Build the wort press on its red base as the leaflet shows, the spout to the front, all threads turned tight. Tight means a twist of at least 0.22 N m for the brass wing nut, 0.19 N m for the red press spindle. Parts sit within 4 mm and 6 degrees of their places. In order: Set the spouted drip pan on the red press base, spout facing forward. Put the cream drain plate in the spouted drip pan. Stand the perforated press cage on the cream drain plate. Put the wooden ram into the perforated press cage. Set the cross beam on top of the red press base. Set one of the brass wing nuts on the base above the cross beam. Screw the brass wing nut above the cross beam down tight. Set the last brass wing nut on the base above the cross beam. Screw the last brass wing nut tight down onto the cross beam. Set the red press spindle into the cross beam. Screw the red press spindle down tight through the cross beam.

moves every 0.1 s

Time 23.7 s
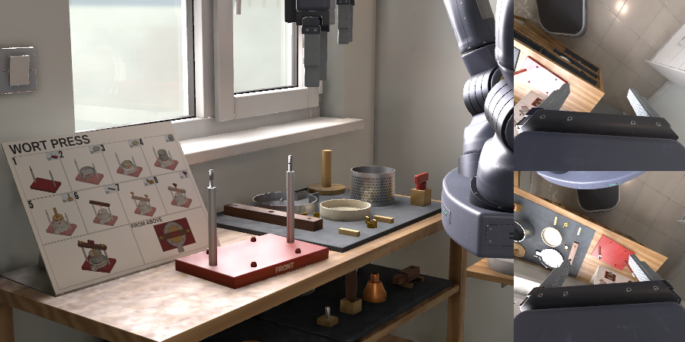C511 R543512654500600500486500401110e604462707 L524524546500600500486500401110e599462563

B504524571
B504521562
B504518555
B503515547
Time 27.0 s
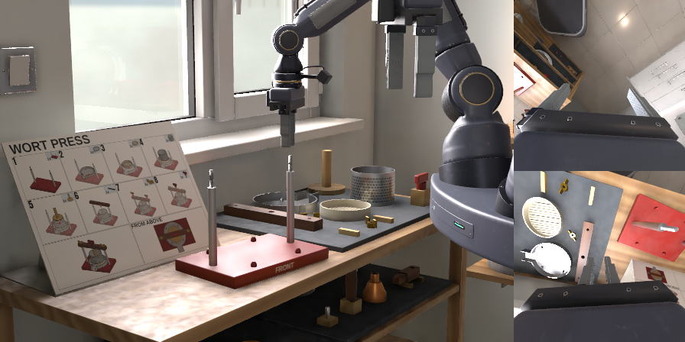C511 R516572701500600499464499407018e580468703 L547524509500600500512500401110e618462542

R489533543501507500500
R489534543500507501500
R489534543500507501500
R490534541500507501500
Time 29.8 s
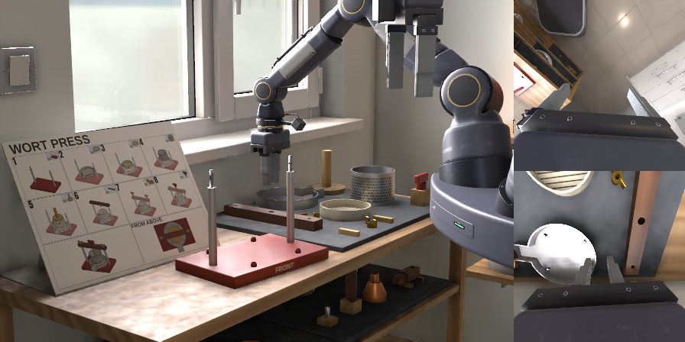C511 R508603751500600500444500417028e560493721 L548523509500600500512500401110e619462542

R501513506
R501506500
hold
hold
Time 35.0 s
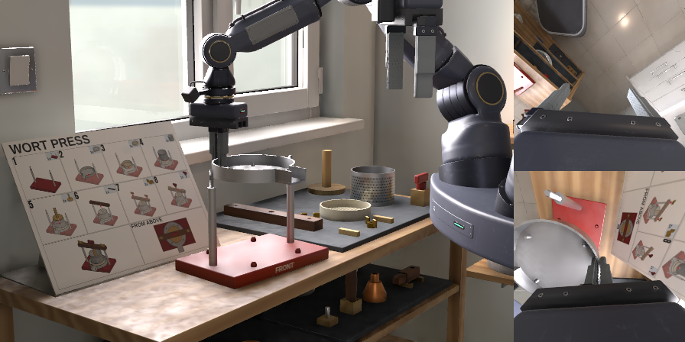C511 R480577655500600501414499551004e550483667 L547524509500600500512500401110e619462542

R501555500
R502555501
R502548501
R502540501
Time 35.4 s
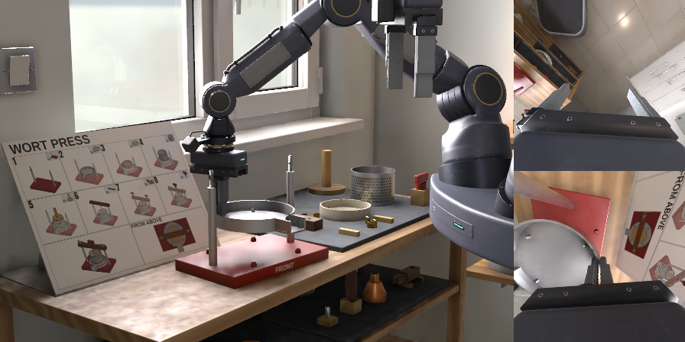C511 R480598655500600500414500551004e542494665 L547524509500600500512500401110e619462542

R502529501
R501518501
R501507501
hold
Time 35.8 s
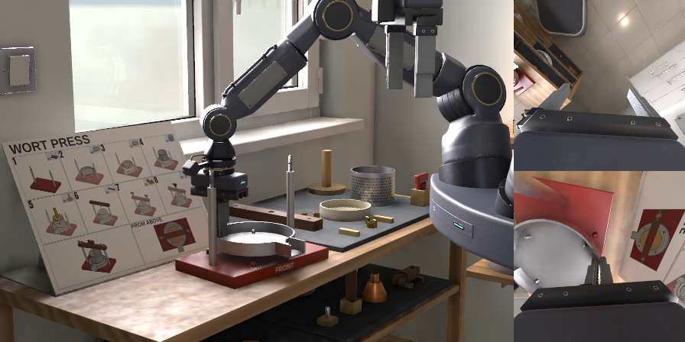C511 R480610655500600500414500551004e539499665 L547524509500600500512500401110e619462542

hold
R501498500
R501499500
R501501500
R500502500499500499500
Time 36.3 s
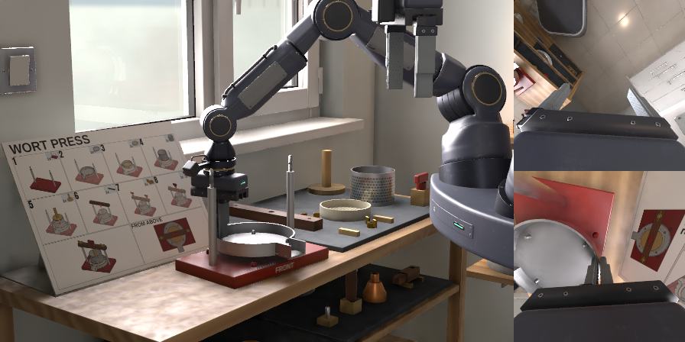C511 R480610655500600500414500551004e538499664 L547524509500600500512500401110e619462542

R500503500
R501504500
R501504500
R501504500499500499500
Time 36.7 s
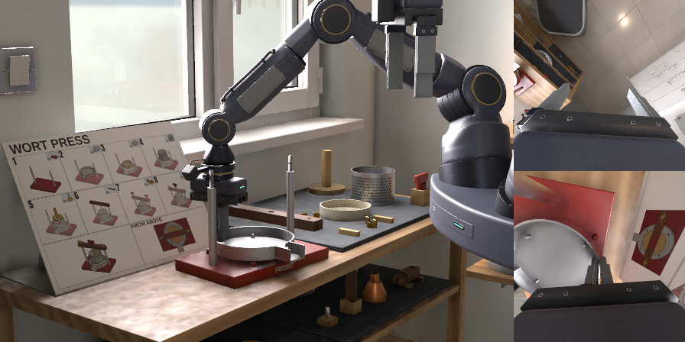C511 R480613655500600500414501551004e537501664 L547524509500600500512500401110e619462542

R501504500
R501504500
R501503501
R501503501
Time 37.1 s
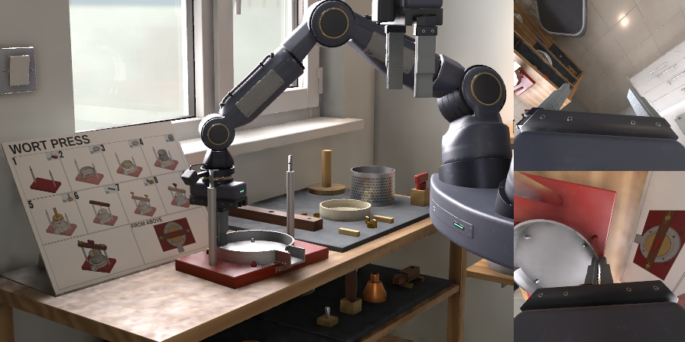C511 R480615655501600499414501551004e537503665 L547524509500600500512500401110e619462542

hold
R501499500
hold
hold
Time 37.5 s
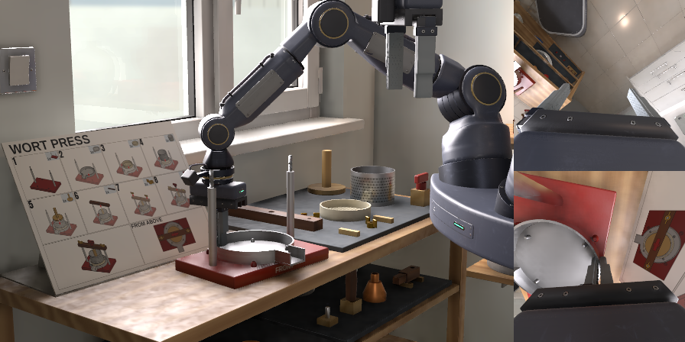C511 R480615655501600499414501551004e537503665 L547524509500600500512500401110e619462542

hold
hold
hold
R501499500500501500514
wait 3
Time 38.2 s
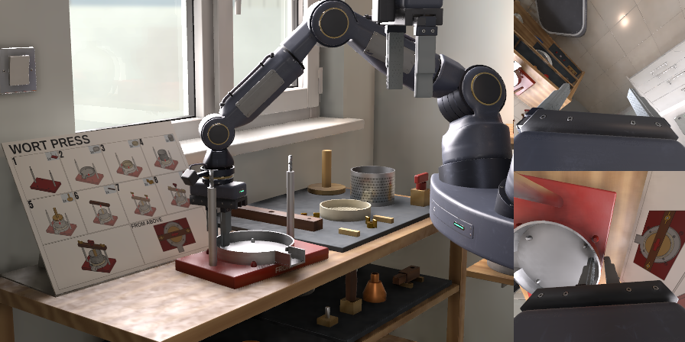C511 R480614655501600499414501552018e537503664 L548524509500600500512500401110e619462542

hold
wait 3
R502500502
hold
hold
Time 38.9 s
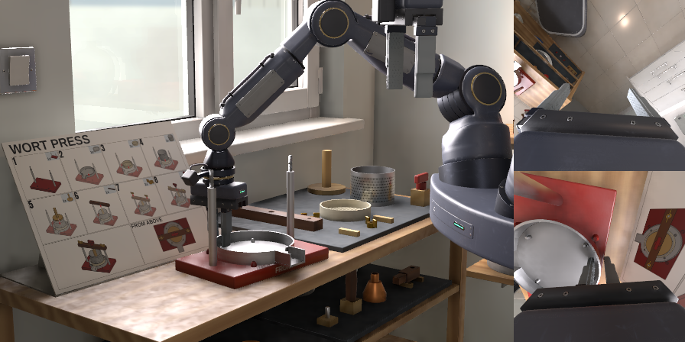C511 R480615655501600499414501552018e537503665 L547524509500600500512500401110e619462542

hold
R501493501
R501485501500500501510
R501476501
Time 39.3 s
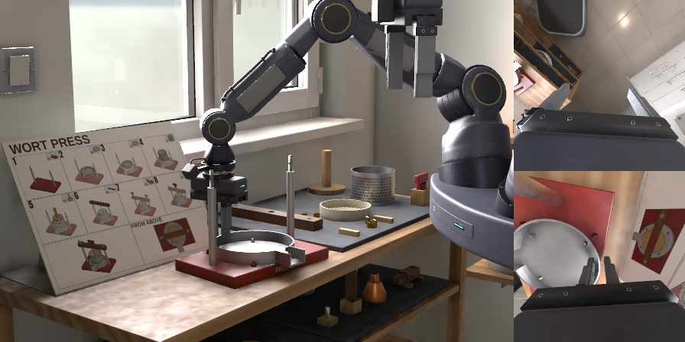C511 R480611655500600499414501552018e538501665 L547524509500600500512500401110e619462542

R503469502500499500500
R506459505
R511453510500499500500
R519455517500498500500
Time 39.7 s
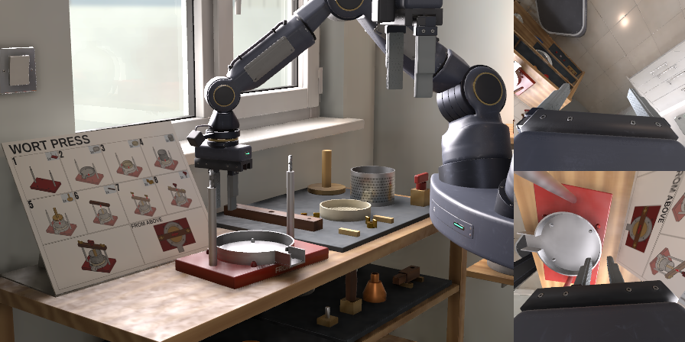C511 R484593658500600499414500550028e545490667 L547524509500600500512500401110e619462542

R527459524500496500500
R535472530500495499500
R540483535500495499500
R542494538500495500500
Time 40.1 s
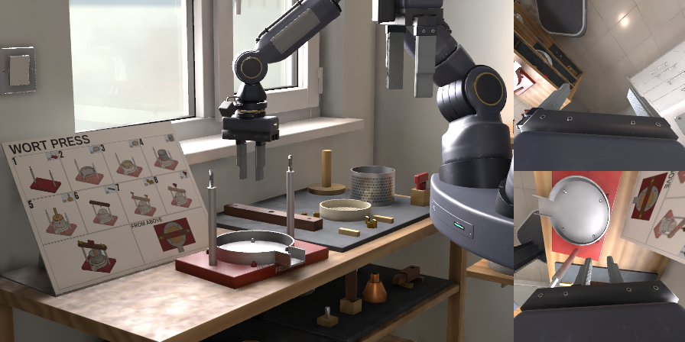C511 R498583671500600499410501544028e558476676 L548524509500600500512500401110e619462542

R542501537500495500500
R543506538500495500500
R542509537501495500500
R542510537501494499500
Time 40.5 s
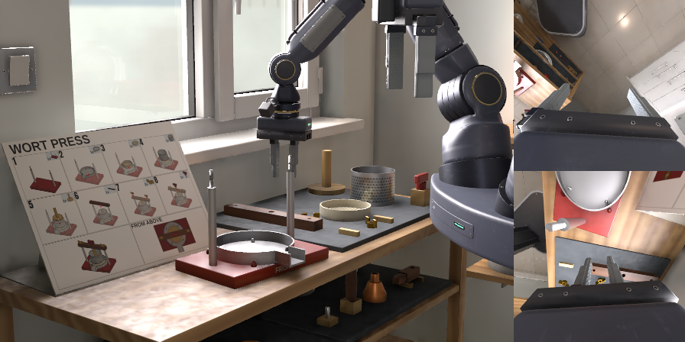C511 R517586687500600500407500537028e568469686 L548524509500600500512500401110e619462542

R542510536500494499500
R543511538500495500500
R542511536500495500500
R543511537500495500500
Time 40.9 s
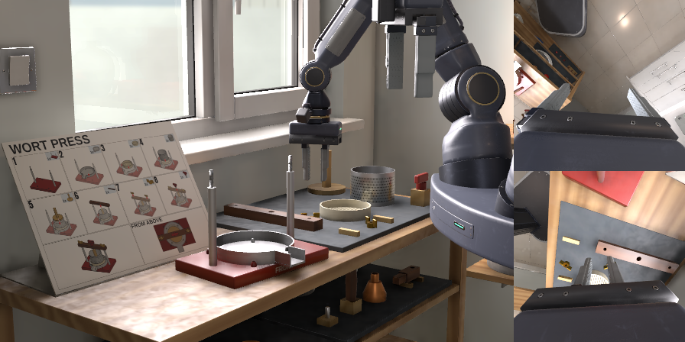C511 R535591703500600499404500529028e577467695 L548524509500600500512500401110e618462542

R541510536500495500500
R541511536500495500500
R542512536501494500500
R542514536501494500500
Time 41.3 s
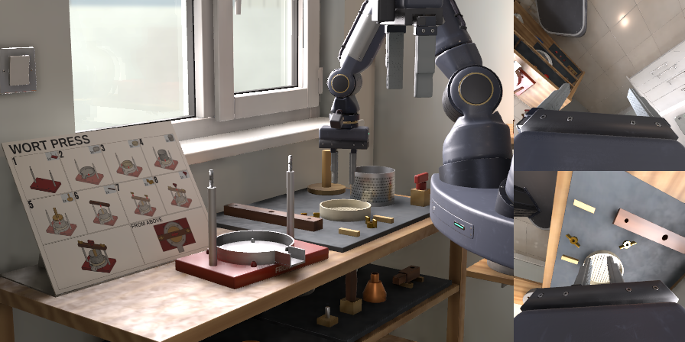C511 R552596718500600500402500521028e583467703 L547524509500600500512500401110e618462542

R541515536500495500500
R538517533500496499500
R532518528500496500500
R522516519501497500500
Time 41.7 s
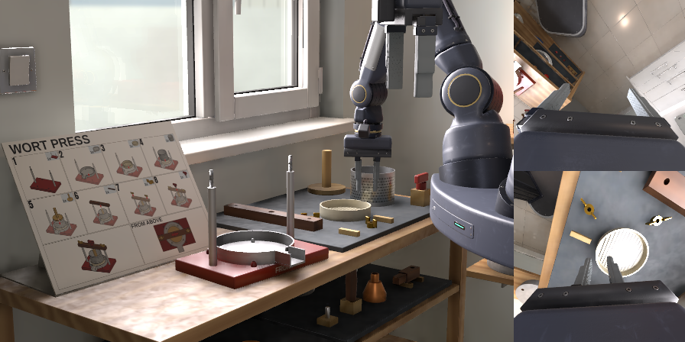C511 R567603731500600499401500516028e585470712 L547524509500600500512500401110e618462542

R512512510501498500500
R505507503
hold
hold
R501499500
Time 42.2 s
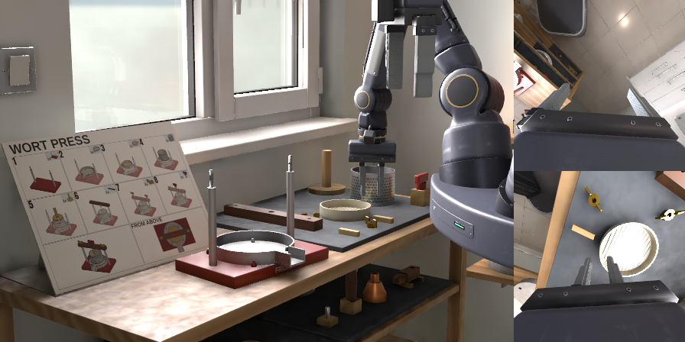C511 R569606732500600500401500514028e584473715 L547524509500600500512500401110e618462542

hold
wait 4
R500505499
R499511499
R499516500
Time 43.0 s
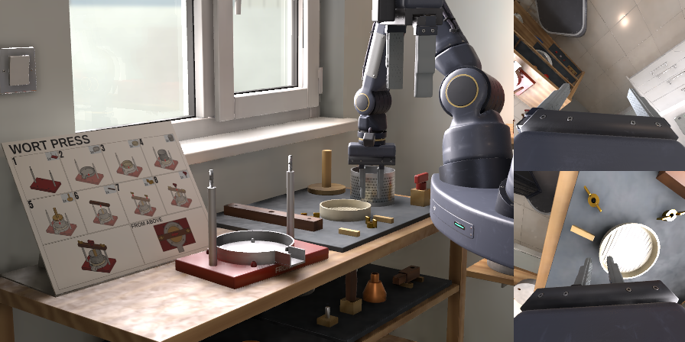C511 R568608732500600500401500514028e582474717 L548524509500600500512500401110e618462542

R500518501
R501517500
R501513500
R501507500
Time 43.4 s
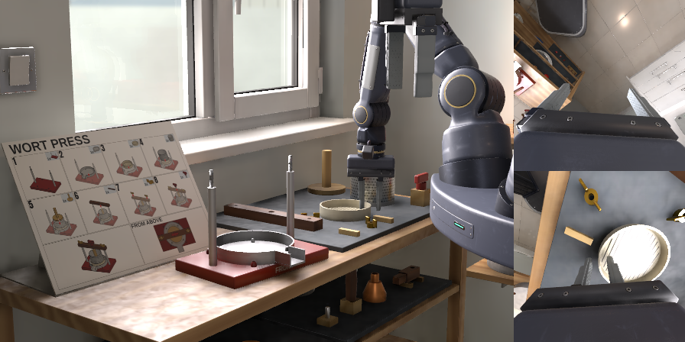C511 R568615732500600500401500514028e577480721 L547524509500600500512500401110e618462542

hold
hold
R501499500500500500472
hold
hold
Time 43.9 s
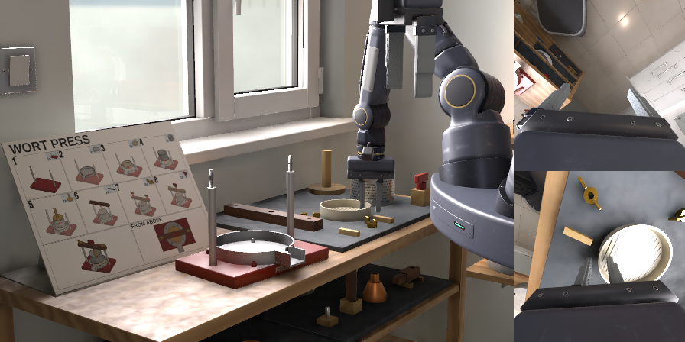C511 R568616732500600500401500514027e577480722 L547524509500600500512500401110e618462542

hold
hold
hold
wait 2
R501493499
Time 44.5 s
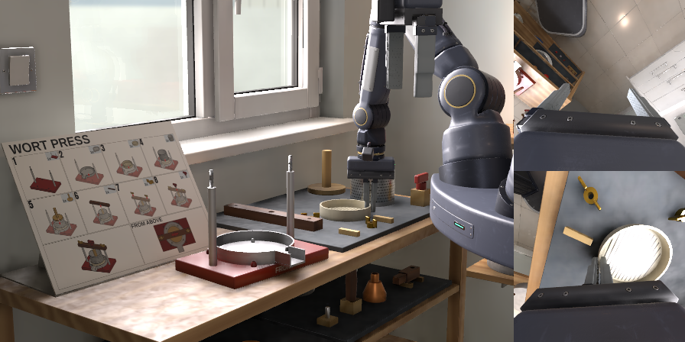C511 R568616732500600500401500514003e577480722 L547524509500600500512500401110e618462542

R500485499
R500472498
R499460496e529471476
R496451492500501500500
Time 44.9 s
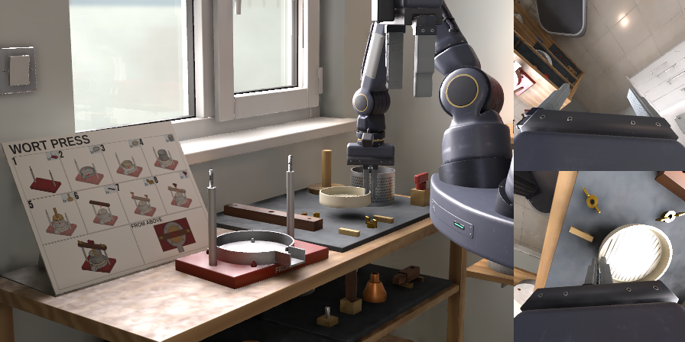C511 R568608732500600500401500514003e584472714 L547523509500600500512500401110e618462542

R493448487
R489452481500501500500
R486454476500501500500
R483459470499502500500
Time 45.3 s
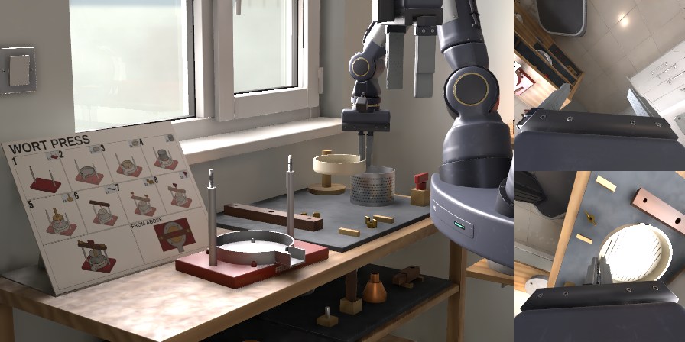C511 R563584724500600500401500516003e604462703 L547524509500600500512500401110e618462542

R480463466499502500500
R478468463500502500500
R475472459500503501500
R474477457500503501500
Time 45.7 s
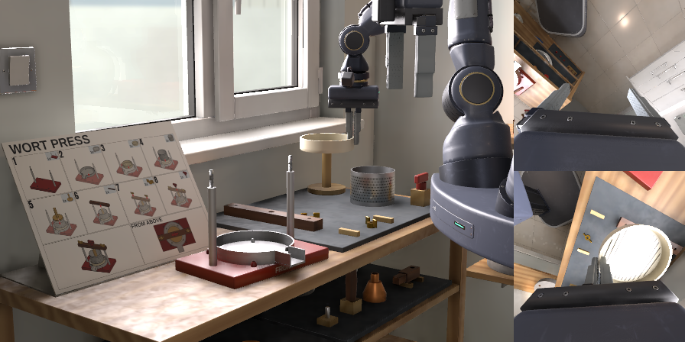C511 R553570708500600501402500520003e613461702 L548524509500600500512500401110e618462542

R474481457499503500500
R473482455499503500500
R473483454
R474484455499502501500
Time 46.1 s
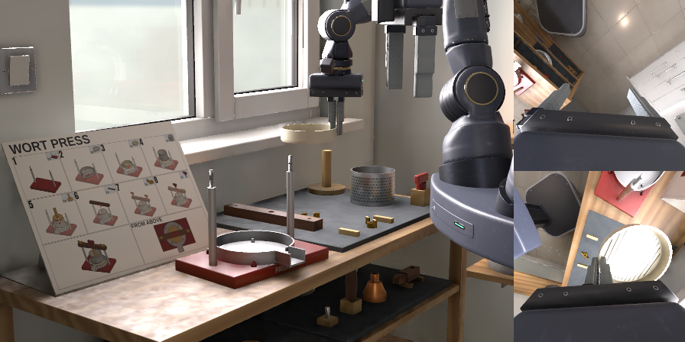C511 R541562689501600500403500523003e606461702 L547524509500600500512500401110e618462542

R474484455499503501500
R475485456500503500500
R474486455500503500500
R473489454500503501500
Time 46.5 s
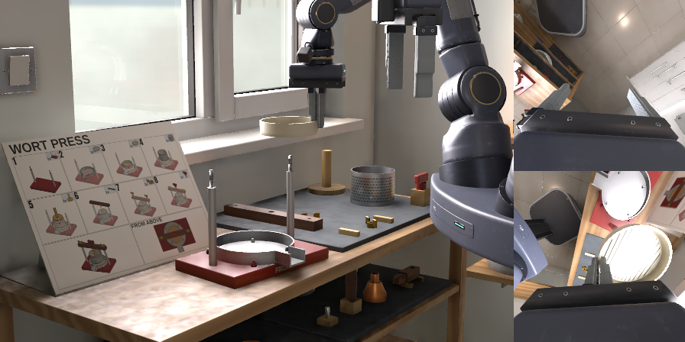C511 R530556669501600500404501528003e593462698 L547524509500600500512500401110e618462542

R473495455499502501500
R473504455499502501500
R474515457500503501500
R478528463e460515477
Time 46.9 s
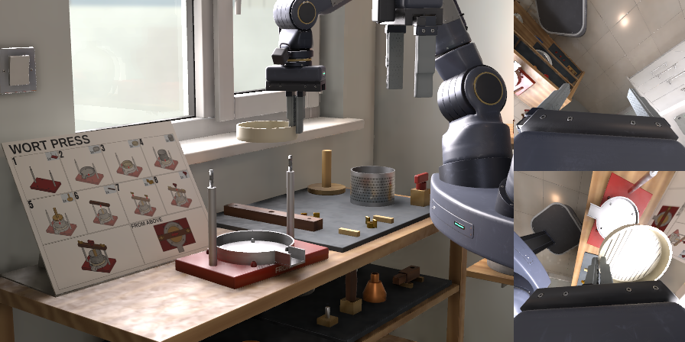C511 R518558650501600500405501531003e577465688 L547524509500600500512500401110e619462542

R484539472499502501500
R489547482
R493552489
R497553496
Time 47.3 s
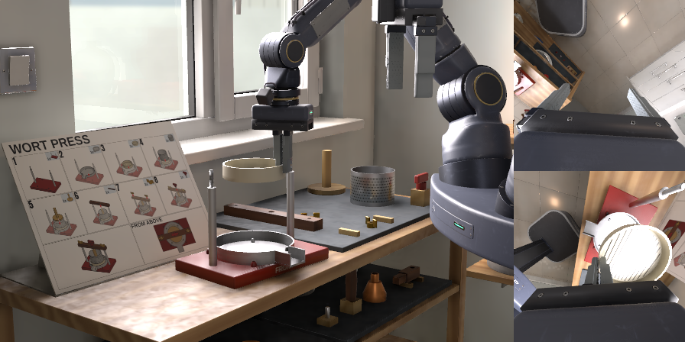C511 R512577640500600500406501533003e562473680 L547524509500600500512500401110e619462542

R500553499500500500500
R501549501
R501542502
R501532502e484516494
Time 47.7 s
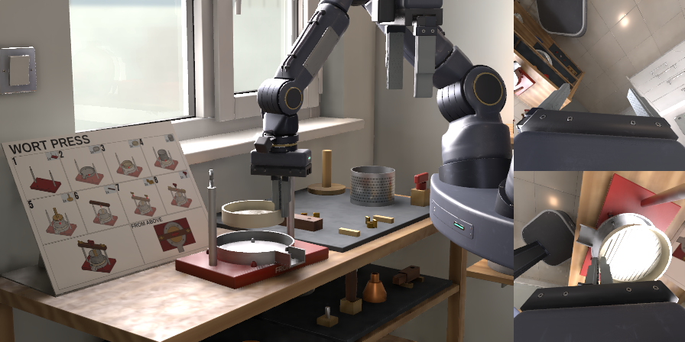C511 R511598640501600500406501533003e552481674 L547524509500600500512500401110e619462542

R501525502e487514495
R501518501e491510495
R501513501e493508496
R501507501
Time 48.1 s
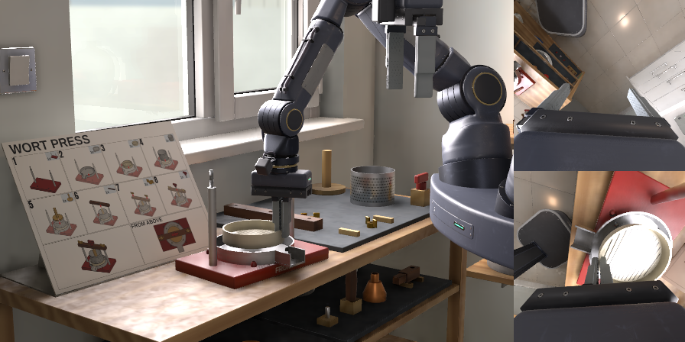C511 R512607640501600500406501533003e547486672 L547524509500600500512500401110e619462542

hold
hold
hold
R501500501500500501500
R501502502
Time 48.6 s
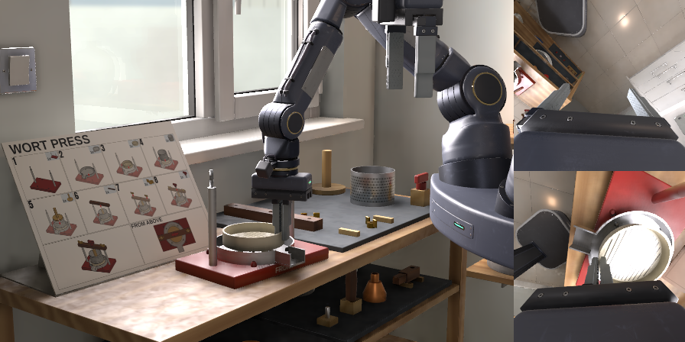C511 R512608640500600500406500533003e547486672 L548524509500600500512500401110e619462542

R501503502
R501504501
R501504500
R501504501
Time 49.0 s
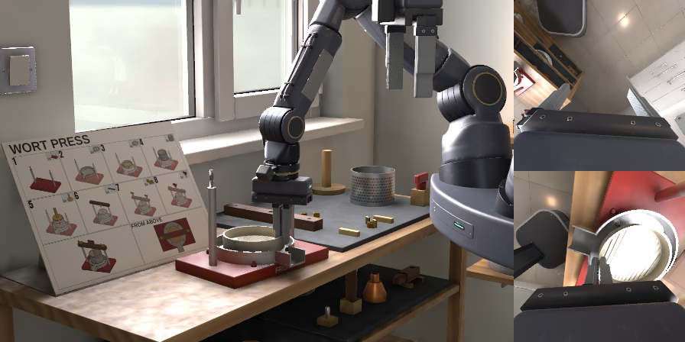C511 R512610640500600500406500533003e546487671 L547524509500600500512500401110e619462542

R501504501500500501500
R501505501
R501504500
R500504501
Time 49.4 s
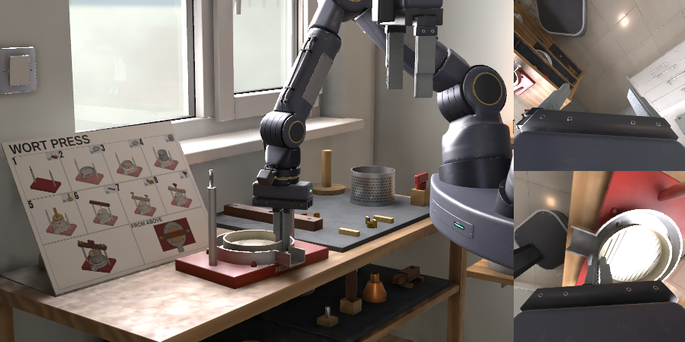C511 R512612640500600500406500533003e545488670 L547524509500600500512500401110e619462542

R500503501
R501499501
hold
hold
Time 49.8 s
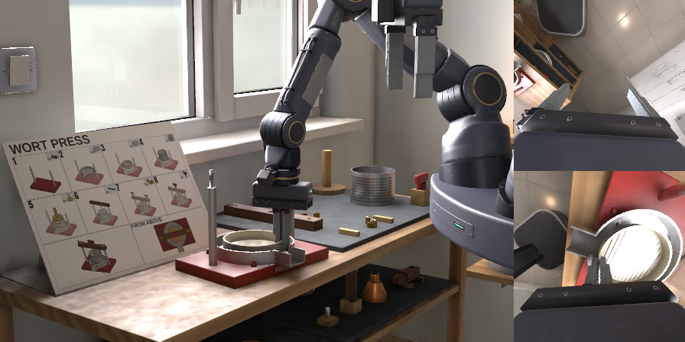C511 R512612640499600500406500533003e545489670 L547524509500600500512500401110e619462542

hold
hold
hold
R501499501500500500510
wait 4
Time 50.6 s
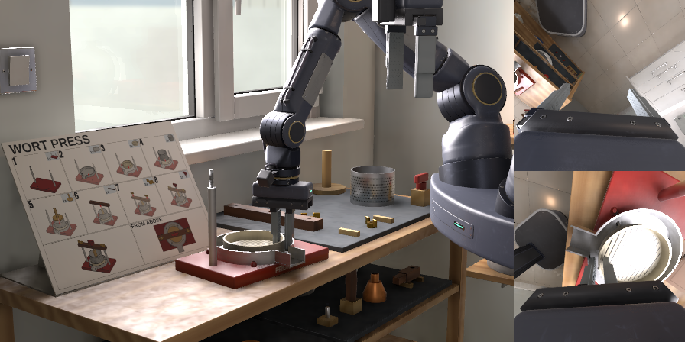C511 R512612640500600500406500533013e545489670 L548524509500600500512500401110e619462542

hold
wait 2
R500494501
R500486501500500500515
R501477500
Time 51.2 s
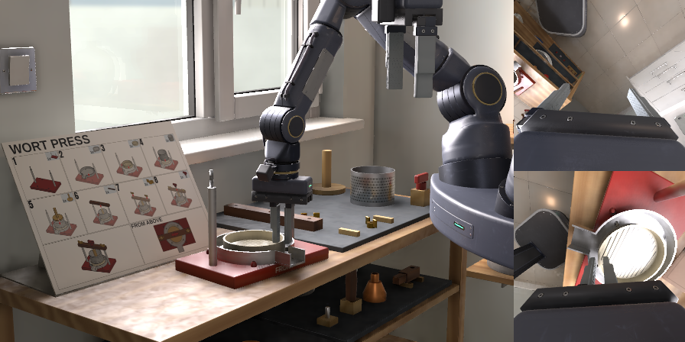C511 R512608640500600500406500533014e546487671 L547524509500600500512500401110e619462542

R501468500
R501458501
R502450502
R504448506e526477519
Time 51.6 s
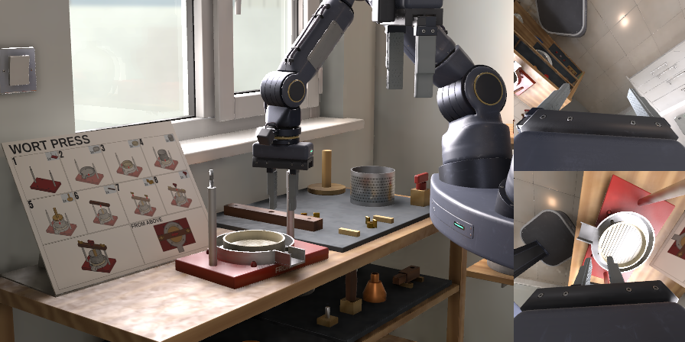C511 R512589641499600500406499533028e555478675 L548524509500600500512500401110e619462542

R506447510500499500500e528479521
R509450517500498500500e531480522
R513453523500497500500e534481524
R519462532500497499500
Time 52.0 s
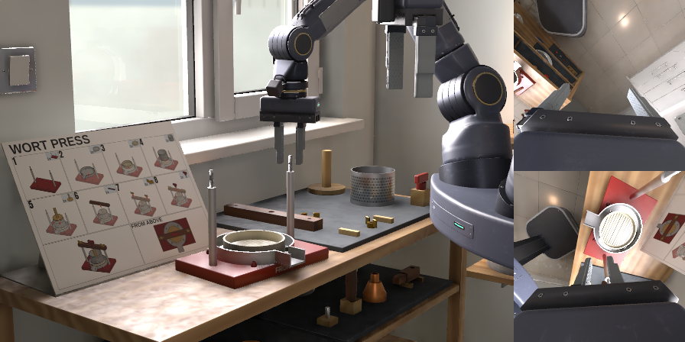C511 R517569648499600499405499530028e569468685 L548524509500600500512500401110e619462542

R523472539500496499500
R526483545501495499500
R527492547501495500500
R528499548500495500500
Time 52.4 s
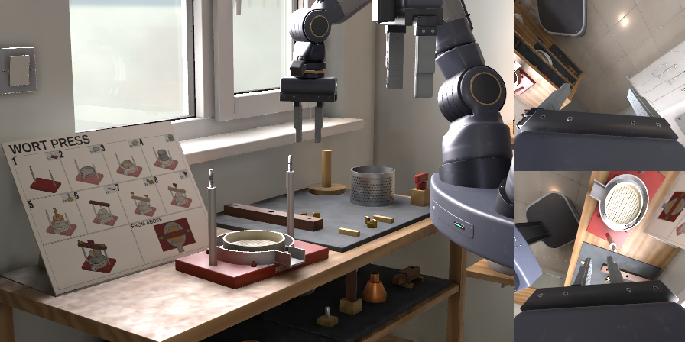C511 R527563667499600500403499523028e586463696 L548524509500600500512500401110e618462542

R527504547500495500500
R528508548500495499500
R527509546500495499500
R527510546501495500500
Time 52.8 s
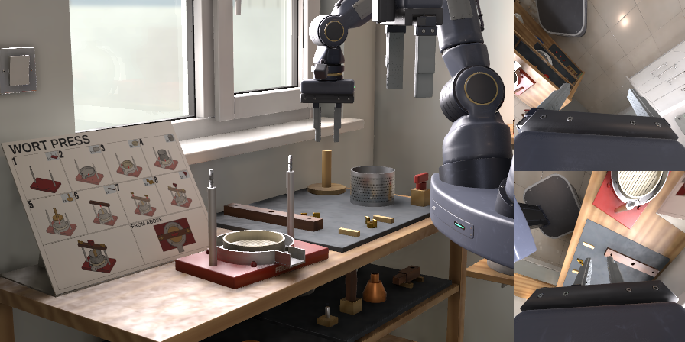C511 R538566685500600499401500517028e600462701 L548524509500600500512500401110e618462542

R527510546501495500500
R527509546500495500500
R528509547500494500500
R527509546501494500500
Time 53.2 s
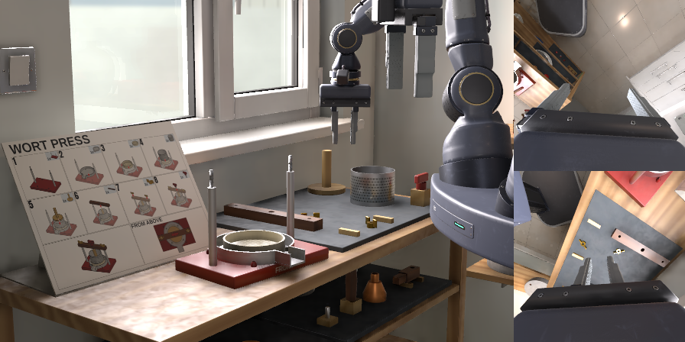C511 R550570707499600499400499508028e609461702 L547524509500600500512500401110e618462542

R528510547501495499500
R527510546500495500500
R527510547500495500500
R527509547501495500500
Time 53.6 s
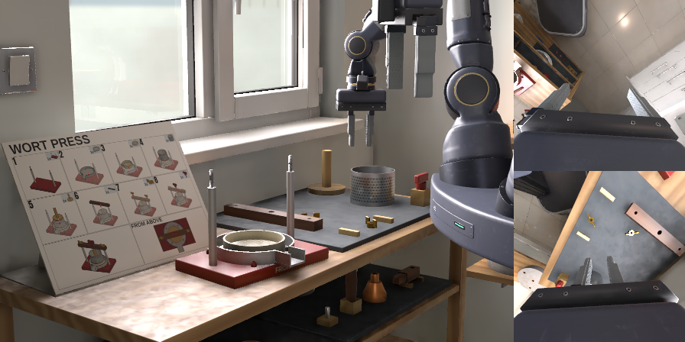C511 R562575726500600499400500501028e611461701 L548524509500600500512500401110e618462542

R528510547501494500500
R528510547501494500500
R527510547500495499500
R527511547500495499500
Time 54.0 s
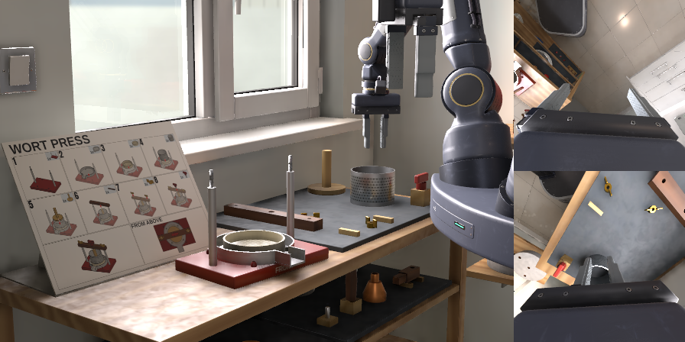C511 R573579746500600499400500493028e605462704 L548524509500600500512500401110e618462542

R527511545501494500500
R527513546501494500500
R527514545500495500500
R524517541500495500500
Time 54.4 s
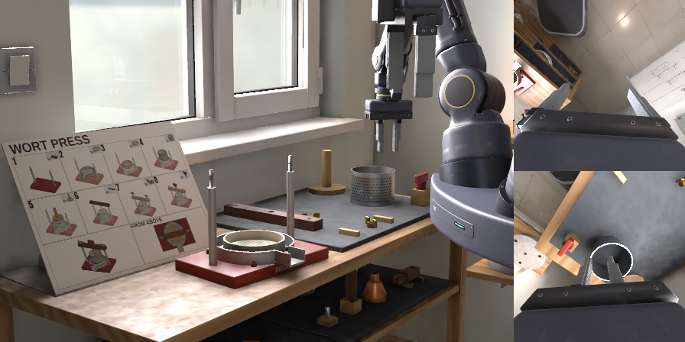C511 R585585766500600499401500485028e594468712 L547524509500600500512500401110e618462542

R521517535501496500500
R514515522501497500500
R508512511
R503507504
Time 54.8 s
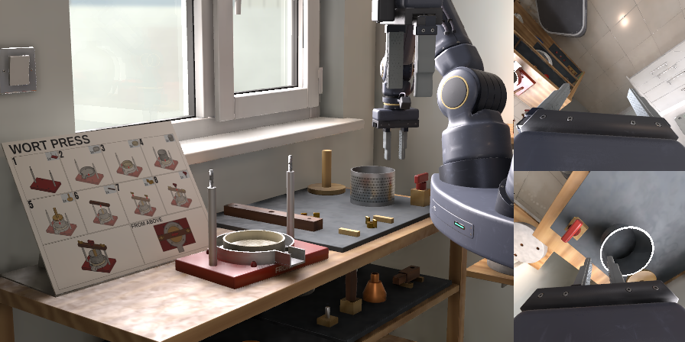C511 R590591774500600500402500482028e590475721 L548523509500600500512500401110e618462542

hold
hold
hold
hold
R500503499
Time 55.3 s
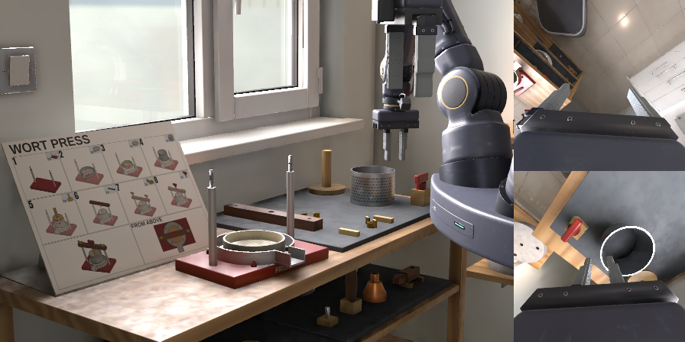C511 R590592774500600500402500482028e589475722 L547523509500600500512500401110e618462542

R499508499
R498513500
R498516500
R500518500
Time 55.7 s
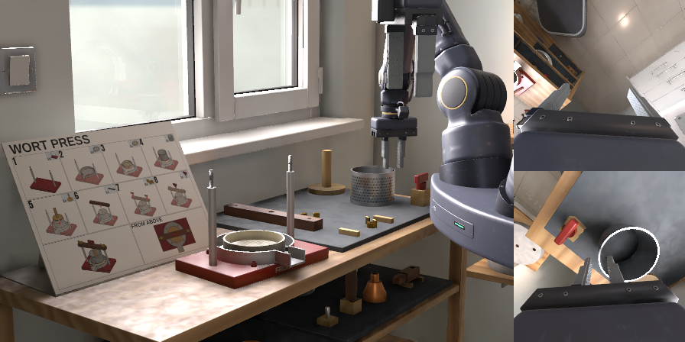C511 R589598774500600500402500482028e587478725 L547523509500600500512500401110e618462542

R501518500
R501514500
R500510499
R501505499
